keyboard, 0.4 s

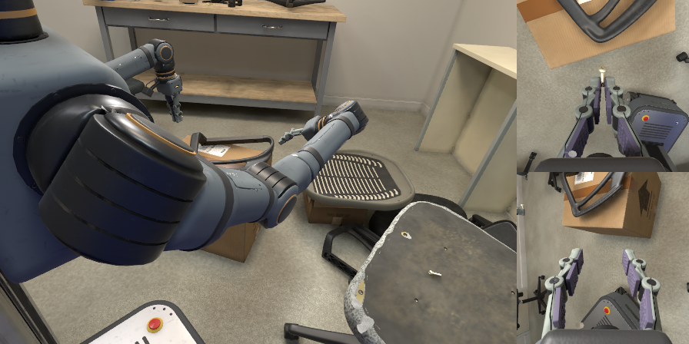R 123 450 785, -47 68 56, 76 63 -13, 53. L -268 480 1016, 12 99 5, 83 -7 -55, 4. Camera 1166, 3 57 82, 100 -5 0

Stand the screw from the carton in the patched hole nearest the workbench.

R> d37 f15 s35 i18 q20 l23 x13 L> d92 f6 s52 i8 e21 l13 x4
